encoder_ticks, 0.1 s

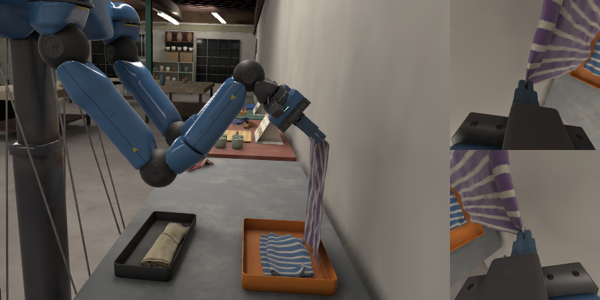R joints 0 32 112 0 -92 -90, 697 -212 1175, 79 0 -62, 62 0 79, 2. L joints -26 38 101 -20 -90 -73, 696 0 1174, 79 0 -61, -61 0 -79, 3. Torso joints 699. Base. Camera 510 -1145 1342, -4 97 -22, 100 5 4
2043,2416,3323,2045,997,1028,2,1750,2478,3194,1816,1030,1216,3,699,0,0,2048

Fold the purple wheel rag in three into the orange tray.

2042,2391,3342,2042,996,1026,0,1745,2453,3216,1814,1026,1220,6,699,0,0,2048
